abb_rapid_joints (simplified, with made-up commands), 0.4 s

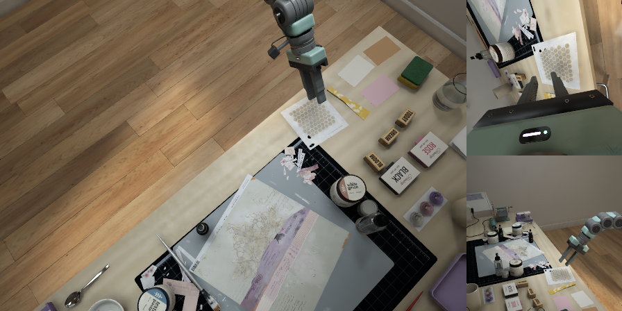R joints 6 4 -2 28 -5 -27 90, 713 -58 88, 64 -9 -76, -76 11 -65, 34. Torso joints 404. Base. Camera 907 -519 861, -26 20 -94, 66 75 -3
MoveAbsJ [5.7,3.5,-2.2,27.6,-5.3,-26.9,90.4], v10, fine, tool0;
g_MoveTo 33.8;
Set_torso [404.4];
Set_base [0.0,0.0,0.0];

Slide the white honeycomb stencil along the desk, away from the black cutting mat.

MoveAbsJ [6.4,4.0,-2.2,26.3,-5.0,-25.6,90.3], v40, fine, tool0;
